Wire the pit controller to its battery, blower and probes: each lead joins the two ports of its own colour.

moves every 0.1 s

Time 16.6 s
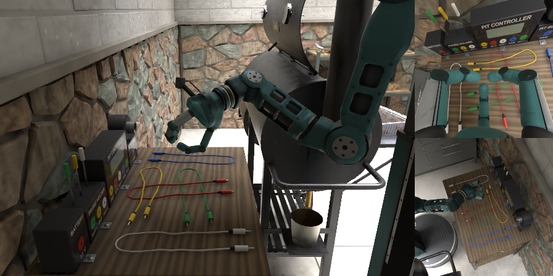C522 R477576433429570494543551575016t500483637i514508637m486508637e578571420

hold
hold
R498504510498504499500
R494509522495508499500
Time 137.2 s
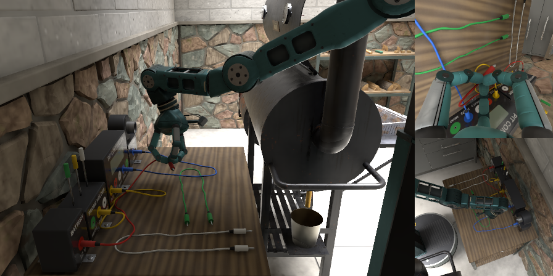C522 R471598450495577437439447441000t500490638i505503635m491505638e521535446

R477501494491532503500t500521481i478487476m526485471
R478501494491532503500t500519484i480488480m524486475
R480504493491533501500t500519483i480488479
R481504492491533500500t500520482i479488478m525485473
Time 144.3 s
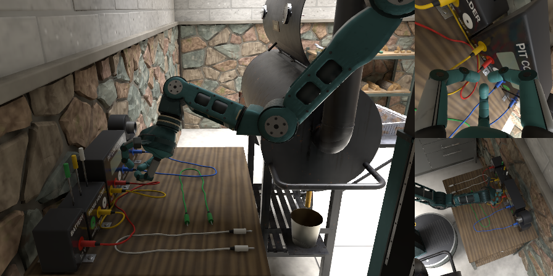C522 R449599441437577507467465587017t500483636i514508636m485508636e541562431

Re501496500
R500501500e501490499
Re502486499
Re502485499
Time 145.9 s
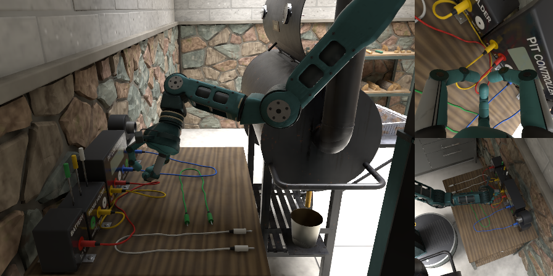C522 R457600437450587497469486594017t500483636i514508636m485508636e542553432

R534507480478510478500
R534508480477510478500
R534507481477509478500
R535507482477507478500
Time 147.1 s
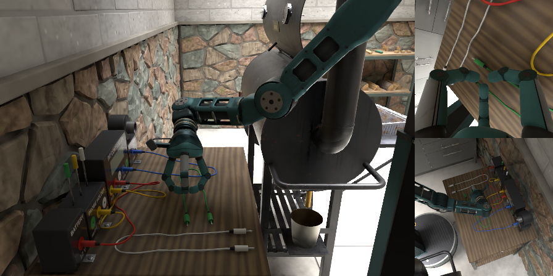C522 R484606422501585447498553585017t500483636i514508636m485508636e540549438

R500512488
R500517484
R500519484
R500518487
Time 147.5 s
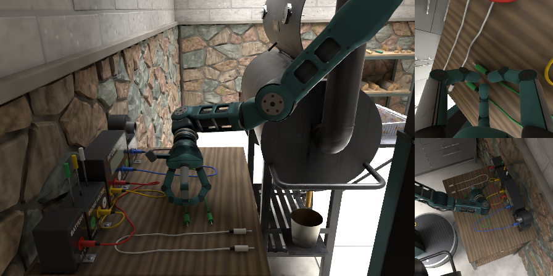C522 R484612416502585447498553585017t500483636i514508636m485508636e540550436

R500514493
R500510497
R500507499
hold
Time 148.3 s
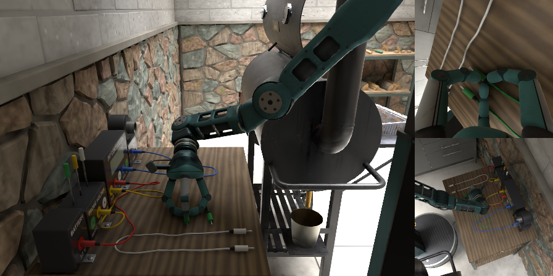C522 R484617414501585447498553585013t500486636i513507636m487508636e538549436

Rt500504500i496498500m504498500
R500502500t500499500i496498500m504498500
Ri498499500m502499500
Rt500503498i496498496m504497496
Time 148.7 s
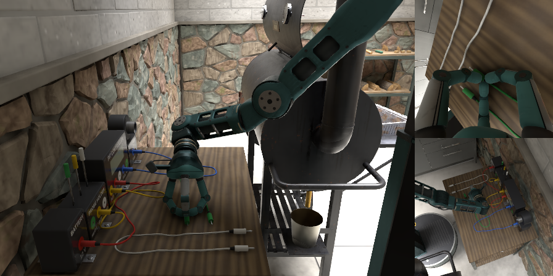C522 R484617414501585447498553585008t500486636i510506637m490506637e537549436

Ri496498496
Rt500504498i496497496m505497496
Ri495497496m506496496
Rt500502500i494496495m507496495
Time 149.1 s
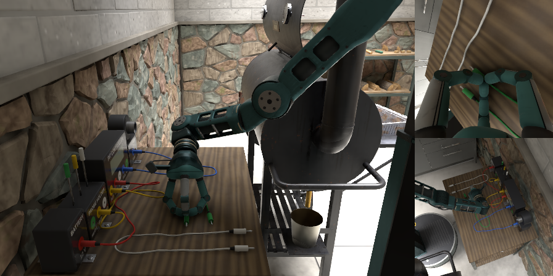C522 R484617414501585447498553585006t500490634i510506636m490506636e538549436

Ri493496494m508495494
Rt500502501i492495494
Ri491495493m509495493
Rt500502500i490495492m510494492
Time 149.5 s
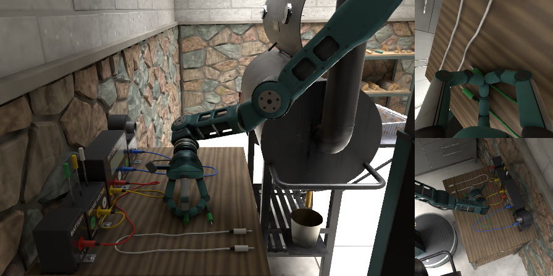C522 R484617414501585447498553585004t500491633i510506637m490506637e537549436

Ri490494491m511494491
Ri489494490m512494490
Rt500503499i489494491m511494491
Rt500504499i488493491m511493491
Ri488493490m512493490
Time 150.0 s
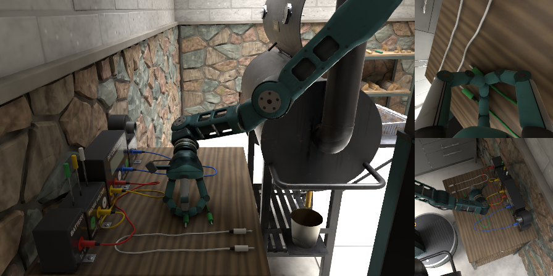C522 R484617414501585447498553585001t500494632i509505636m491505636e538549436

Rt500504498i487493489m513492489
Rt500505498i486492489m514492489
Ri485492488m515492488
Rt500506497i485491487m515491487
Rt500507496i484491486m516491486
Ri483490485m517490485
hold
Rt500508495i482489484m518489484
Ri481489483m519489483
R500498500499501500500t500509494i480489482m520489482
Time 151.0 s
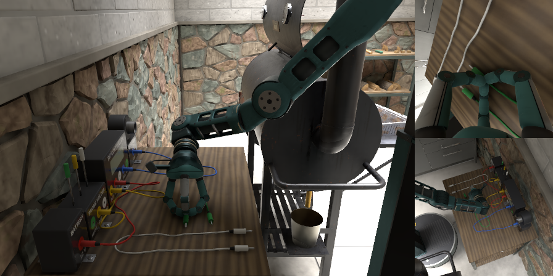C522 R484617414501585447498553585001t500495633i509505637m491505637e538549436

R500490501497505500500t500510493i480488481m520488481
R498479505494511500500i479488480m521488480
R495470513491521501500t500511492i478487479m522487479
R490469523490528501500i478487478m522487478
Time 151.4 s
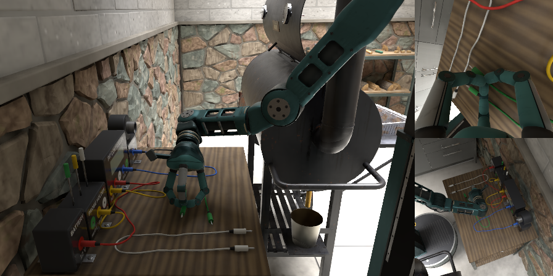C522 R482609416492581442511559580000t500495633i509505637m491505637e546554436

R484477533492532500500t500512491i477487477m523487477
R478486540496534499500i476486476m524486476
R474493544499534499500t500513490i476486475m524486475
R472497547500534500500i475486474m525486474
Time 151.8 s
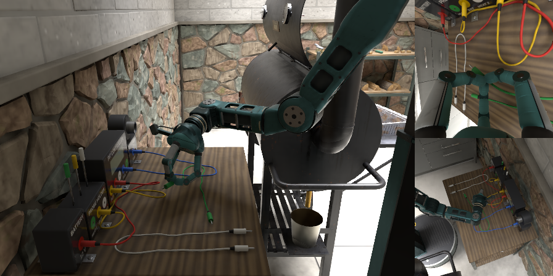C522 R474602432465577446545564562000t500495633i509505638m491505638e555558437

R471500549501534500500t500514489i475485473m525485473
R472502551503534499500t500514488i474485472m526485472
R472504551504534499500t500515488
R472506550504535500500t500515487i473485470m527485470
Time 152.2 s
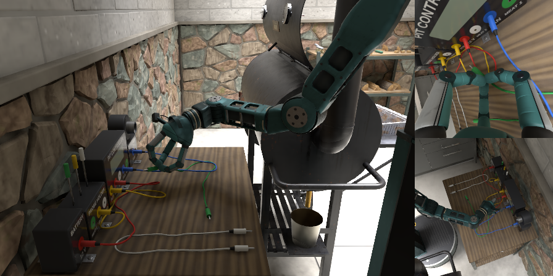C522 R461602454446578470570562535000t500495633i509505638m491505638e557559438

R473510547503535500500
R475512539503532499500t500516487i472484469m528484469
R479512525502524499500t500516486i472484468m528484468
R485509512501516499500i472484467m528484467
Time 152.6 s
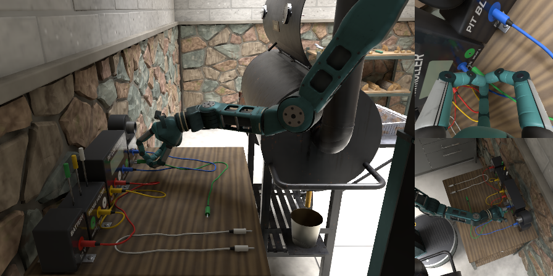C522 R451607470439579497579561504000t500496634i509505638m491505638e554558437

R492505504501508500500t500517485i471483466m529483466
Rt500517484i471483465m529483465
Rt500518484i470483464m530483464
Ri470483463m530483463
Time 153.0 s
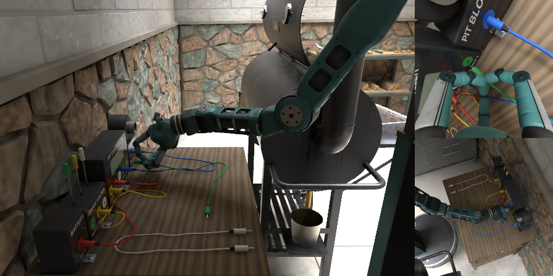C522 R449608471439579501579561498000t500496633i509505638m491505638e552557436

Rt500518483
Rt500519483i469482462m531482462
hold
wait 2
Rt500519482i469482461m531482461
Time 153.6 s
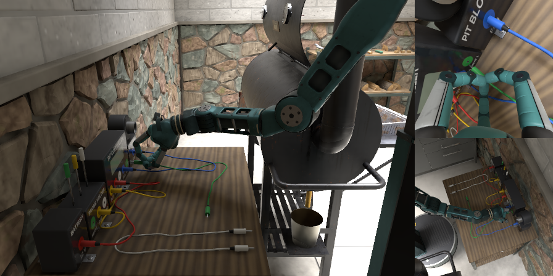C522 R449608471439579502579561499000t500496634i509505639m491505639e552557436

hold
hold
hold
hold
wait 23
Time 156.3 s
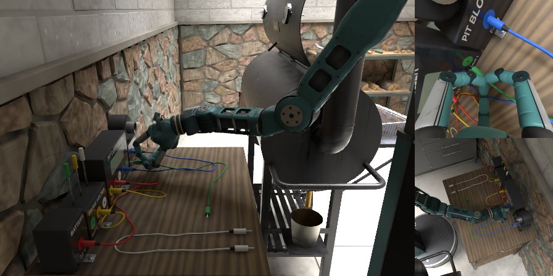C522 R449608471439579502579561499000t500496634i509505639m491505639e552557436

hold
hold
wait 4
R499500500500501499500
R498501500501501498500
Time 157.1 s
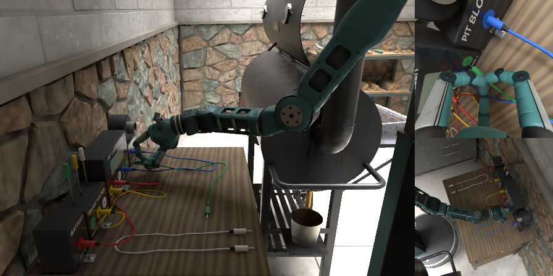C522 R449608471440580502580560498000t500496634i509505639m491505639e552557436

R497501500503502497500
R497501499503502496500
R496500499502502497500
R495499500
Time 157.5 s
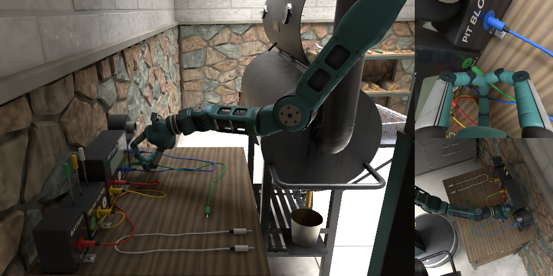C522 R448608471443582506582557498000t500496634i509505639m491505639e551557435

R495500500
R494500500
R494500500
R493500500
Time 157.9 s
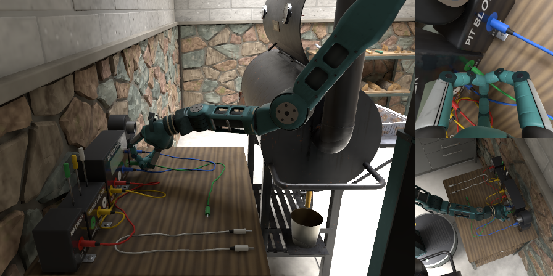C522 R446608472444582506582557498000t500496634i509505639m491505639e549556436

R492499500
R490499501
R491499501
R489497500
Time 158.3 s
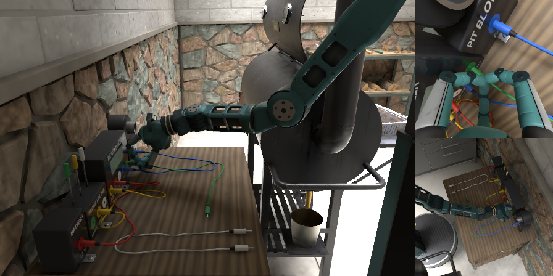C522 R444609472444583506583556498000t500496634i509505639m491505639e547554437

R487497500
R486497500
R484497500
R485499500
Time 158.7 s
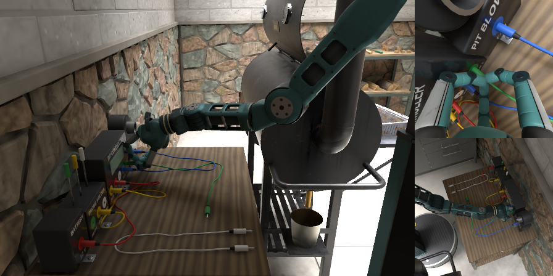C522 R443608472443582506582557498000t500497634i509505639m491505638e545553438

R497501500
hold
hold
hold
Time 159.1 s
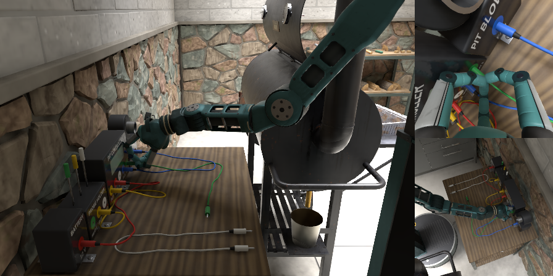C522 R443608472443582506582557498000t500497634i509505639m491505639e546554437

Rt500519482
hold
R497500500
R499499500
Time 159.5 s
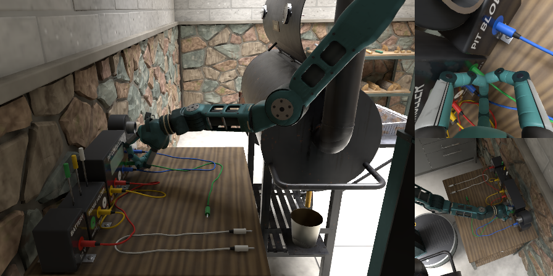C522 R443608472443582506582557498000t500497634i509505639m491505639e546554437

R500499500
R500500500
hold
hold
Rt500517484i470483464m530483464
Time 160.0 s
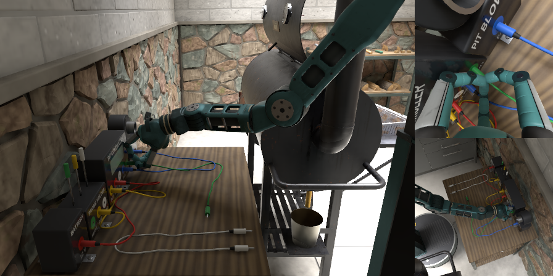C522 R443608472443582506582557498000t500497634i509505639m491505639e546554437

Rt500507492i480489479m519489479
R501500500t500493500i497498494m503498494
Rt500487503i506503498m494503498
Rt500486503i507504498m493504498
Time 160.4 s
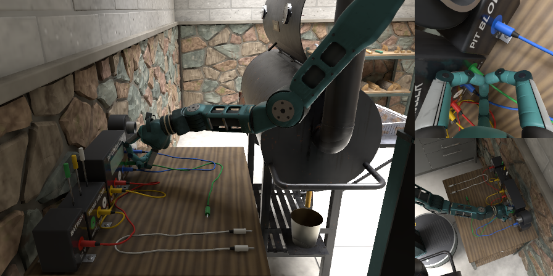C522 R444608472443582506582557498006t500490635i510506636m490506636e547554437

Rt500487504i508504500m493504500
Rt500490502i503502500m494503500
Rt500493501
Rm497502501
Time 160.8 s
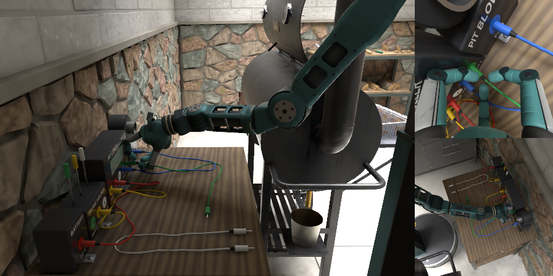C522 R444608472443582506582558498020t500481637i515509636m484509635e548555437

hold
R501491499t500497501
R512474498t500498501m499501502
R518470498t500500501m500500501
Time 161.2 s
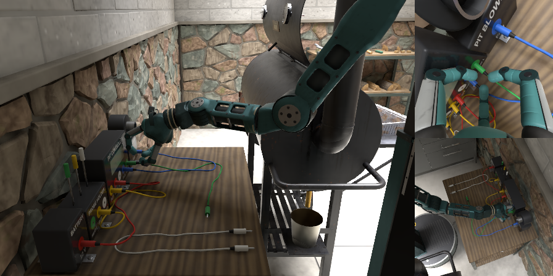C522 R447602471443582506582557498023t500478637i515509636m483510637e551557435

R514482499t500504499m502499500
Rt500505499
Rm502499500
hold
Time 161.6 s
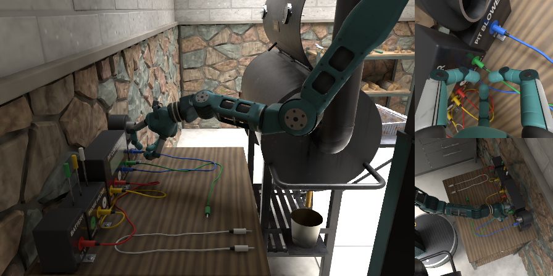C522 R450599471443582506582557498018t500483637i515509636m485509637e554559434

R499500500
hold
R501500499
Re500493500
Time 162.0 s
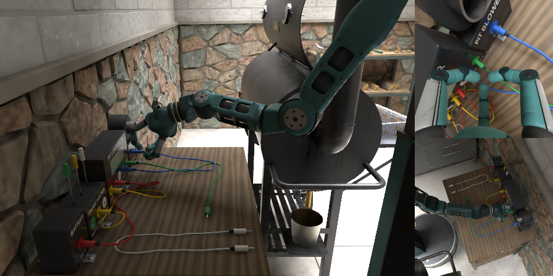C522 R450599471443582506582557498018t500483636i515509636m485509637e554559434

Re499486500
Re499483501
R500500500e499486501
Re499491501
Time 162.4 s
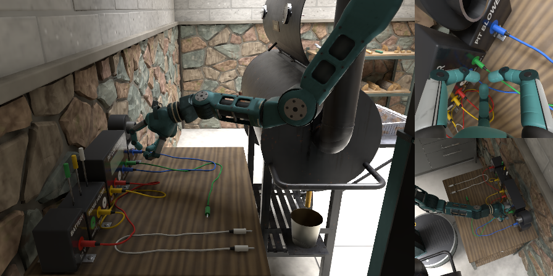C522 R450599471443582506582557498018t500483636i515509636m485509637e553553434

hold
hold
R500500500502496500500
R501500499503491501500
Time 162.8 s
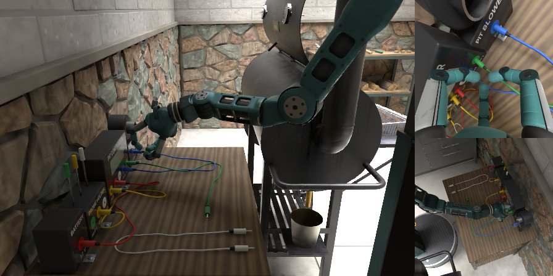C522 R450599471443582506582557502018t500483636i515509636m485509637e553552434

R503500499506482501500
R504500498509473502500
R504500498511469502500
R505501497511468501500
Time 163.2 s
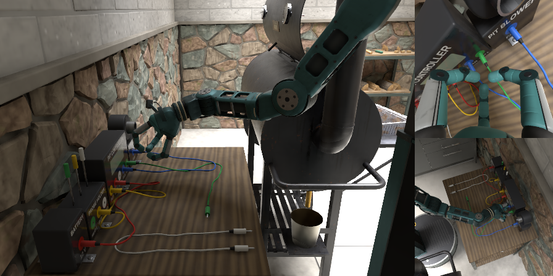C522 R451599469441581495573556539018t500483636i515509636m485509637e551549440

R506501496512469499500
R506501496514469497500
R507502495515470496500
R507502494515470495500
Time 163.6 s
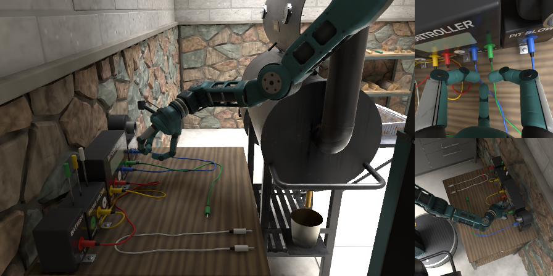C522 R454600467448585487549542576018t500483636i515509636m485509637e544541449

R507503493516471493500
R506502493517472493500
R507502493517473492500
R507502493518473492500
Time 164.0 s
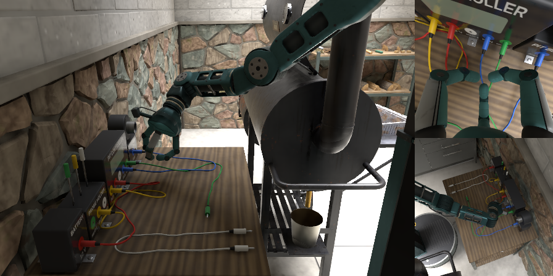C522 R457601465462592491516517597018t500483636i515509636m485509637e535533451

R506502492518473491500
R506503491519474490500
R506502491520475490500
R506502491520475490500
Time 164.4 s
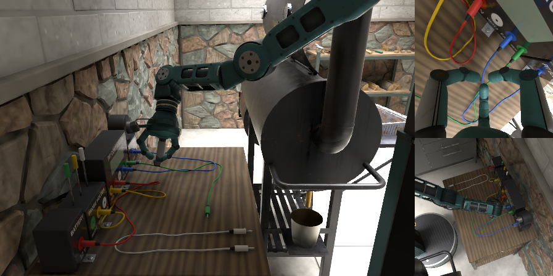C522 R460603462475597506479489597018t500483636i515509636m485509637e528528447

R505502490520475490500
R505501490520476489500
R505501489520476489500
R504500489520476489500
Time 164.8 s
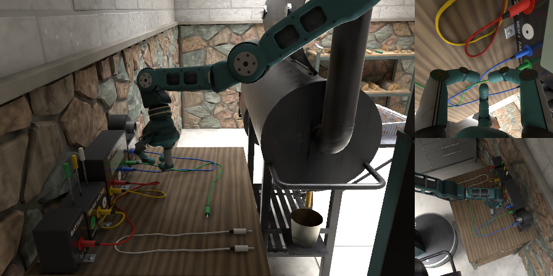C522 R463603458484595526444470577018t500483636i515509636m485509637e523528438

R504500489521476489500
R505500489521476489500
R505500488520476488500
R505499488519476488500
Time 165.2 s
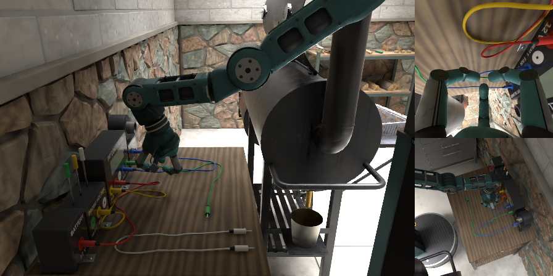C522 R464603454486587548417463542018t500483636i515509636m485509637e521529426

R504498488519476488500
R505498488519475488500
R506497487518475487500
R507497487517475487500
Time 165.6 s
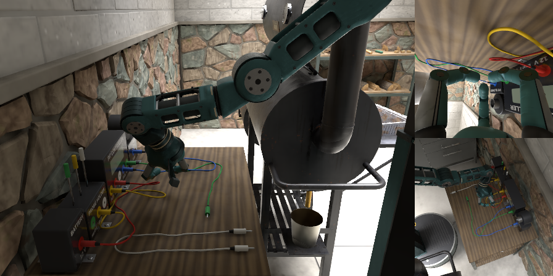C522 R466602449480575563404474501018t500483636i515509636m485509637e523532415

R507497487516474487500
R509497488515473486500
R510496488514473486500
R511496487513473486500
